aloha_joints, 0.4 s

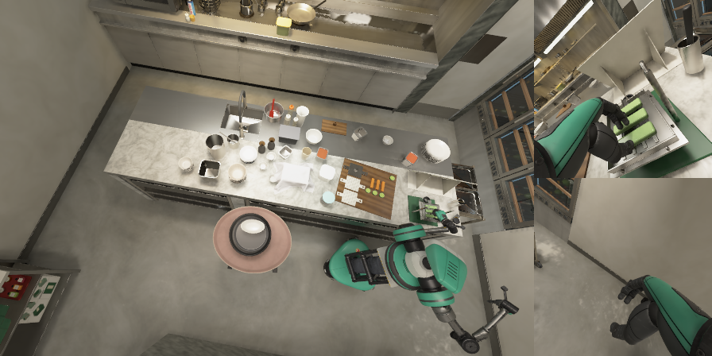R joints 57 69 -32 116 57 -98 53, 468 -344 276, 0 1 -100, 92 -38 0, 43, tips 15 18 124, 24 76 125, 6 76 125, -10 41 66, -21 39 60. L joints 23 -1 -8 114 -49 -114 49, 457 297 146, 7 16 -98, -31 -93 -18, 26, tips 15 -25 124, 24 -67 125, 7 -67 125, -10 -42 56, -22 -42 51. Torso joints 371. Base. Camera -1091 197 1925, 12 35 -93, 98 -19 5
[0.397, -0.016, -0.134, 1.998, -0.861, -1.983, 0.860, 0.28, 0.015, -0.025, 0.124, 0.024, -0.067, 0.125, 0.007, -0.067, 0.125, -0.010, -0.042, 0.056, -0.022, -0.042, 0.051, 0.989, 1.204, -0.556, 2.031, 1.003, -1.707, 0.932, 0.45, 0.015, 0.018, 0.124, 0.024, 0.076, 0.125, 0.006, 0.076, 0.125, -0.010, 0.041, 0.066, -0.021, 0.039, 0.060, 0.371, 0.000, 0.000, 0.000]

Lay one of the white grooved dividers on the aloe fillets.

[0.611, -0.170, -0.044, 2.030, -1.043, -2.009, 0.531, 0.28, 0.015, -0.025, 0.124, 0.024, -0.068, 0.125, 0.007, -0.067, 0.125, -0.010, -0.040, 0.062, -0.021, -0.039, 0.055, 1.135, 0.917, -0.674, 1.933, 0.884, -1.802, 0.971, 0.45, 0.015, 0.018, 0.125, 0.024, 0.075, 0.125, 0.006, 0.076, 0.125, -0.010, 0.040, 0.065, -0.021, 0.039, 0.060, 0.371, 0.000, 0.000, 0.000]
